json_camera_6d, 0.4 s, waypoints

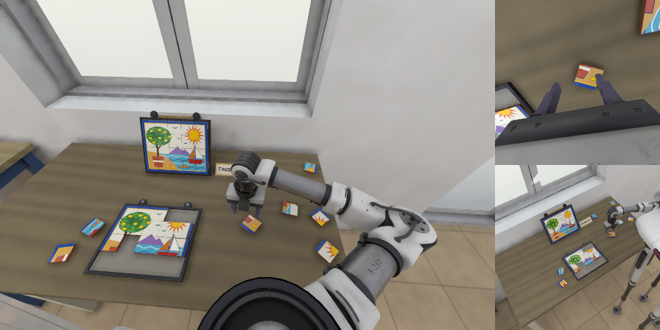R -5 160 647, -1 70 71, 98 14 -12, 66. Base. Camera 634, 0 -70 -71
{"arm": {"position": [-0.005, 0.160, 0.647], "rotation": [0.182, -0.700, 0.691, 0.983, 0.137, -0.120], "gripper": 0.066}, "base": [0.000, 0.000, 0.000]}

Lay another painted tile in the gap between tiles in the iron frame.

{"arm": {"position": [0.139, 0.143, 0.687], "rotation": [0.226, -0.692, 0.686, 0.974, 0.164, -0.155], "gripper": 0.066}, "base": [0.000, 0.000, 0.000]}
